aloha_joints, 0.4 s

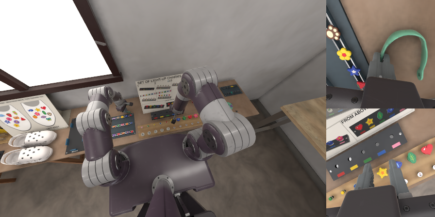R joints -6 -5 75 102 33 -18 -10, 366 -194 167, 40 -13 -91, -31 -95 0, 30. L joints 3 69 26 56 0 29 59, 527 214 20, 0 0 -100, 89 -46 0, 4. Torso joints 812. Base. Head -13 61. Camera 7 -15 890, 47 -11 -87, -23 -97 0
[0.053, 1.206, 0.452, 0.972, -0.001, 0.512, 1.036, 0.04, -0.110, -0.091, 1.317, 1.783, 0.582, -0.318, -0.167, 0.32, 0.812, 0.000, 0.000, 0.000, -0.228, 1.063]

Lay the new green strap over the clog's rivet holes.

[0.053, 1.208, 0.452, 0.971, -0.001, 0.513, 1.035, 0.19, -0.110, -0.091, 1.318, 1.783, 0.582, -0.318, -0.166, 0.32, 0.812, 0.000, 0.000, 0.000, -0.228, 1.063]
